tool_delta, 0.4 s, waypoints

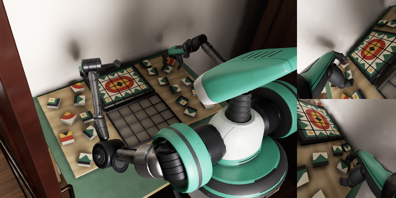R 195 1008 1206, -2 100 2, -88 -2 47, 57, tips 15 11 124, 24 83 125, 7 84 126, -10 40 66, -21 39 59. L -176 921 955, -1 100 1, 28 1 -96, 57, tips 15 -11 124, 24 -82 126, 6 -83 125, -10 -40 66, -21 -39 60. Base. Camera 1070, 5 72 69, 100 -7 0

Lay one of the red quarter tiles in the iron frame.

R499531509500500500501t500500500m500499500r500500500l500500500 L500499501500500500501t500500500i500500500m500500500r500500500l500499500 B500500500
